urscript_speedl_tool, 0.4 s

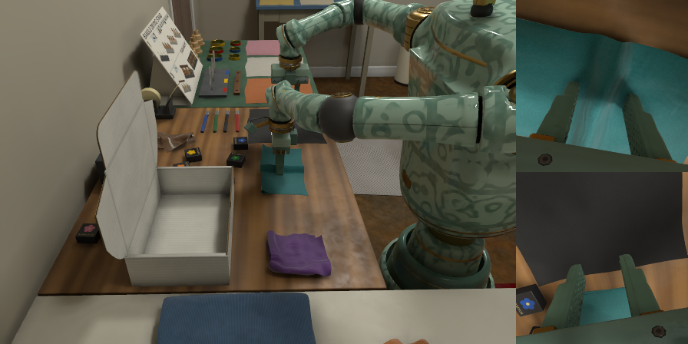R 94 536 1158, 0 100 1, 100 0 0, 35. L 59 634 948, 0 100 0, 0 0 100, 43. Base. Camera 648, 0 57 82, 100 0 0

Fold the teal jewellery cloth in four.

speedl(in_tool([0.000, 0.000, 0.000, 0.00, 0.00, 0.00]), a=5) # right
rq_move(174) # right
speedl(in_tool([0.000, 0.000, 0.000, 0.00, 0.01, 0.01]), a=5) # left
rq_move(164) # left
set_base([0.000, 0.000, 0.000])
